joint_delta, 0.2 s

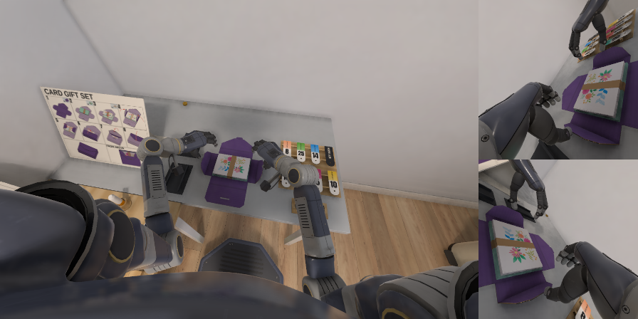R joints -21 3 5 102 24 -50 -35, 488 -6 66, 35 18 -92, 66 65 38, 59, tips 18 11 125, 21 84 125, 4 85 125, -12 86 121, -27 87 109. L joints 31 9 -6 97 55 -78 -71, 492 219 67, 34 -20 -92, -64 67 -38, 59, tips 18 -11 124, 21 -85 125, 4 -85 125, -12 -86 122, -27 -87 109. Torso joints 556. Base. Head 10 57. Camera 100 12 644, 53 9 -84, 17 -98 0

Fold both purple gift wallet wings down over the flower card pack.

R531504524487594474432497t502503500i500500500m500500500r500500500l500500500 L553530471457543474494498t500499501i500501500m500500500r500499500l500500500 T499 B500500500
